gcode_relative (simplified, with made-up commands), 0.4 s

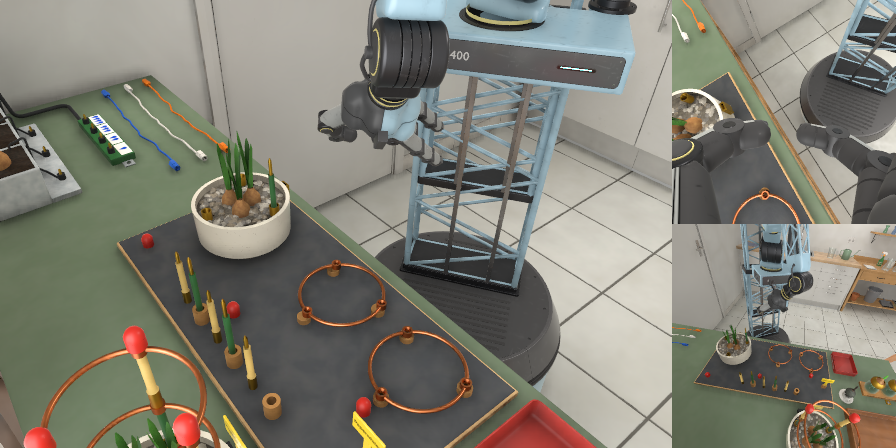R 404 -173 206, -54 -34 -77, -37 92 -15, 24, tips 0 -25 158, 30 124 157, 0 22 160, -30 122 159. Camera 1207 55 684, -74 -26 -62, -32 95 -1

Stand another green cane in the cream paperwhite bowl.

G91 G1 X14.4 Y24.2 Z6.6 A4.9 B-10.4 C-10.5 S24.1
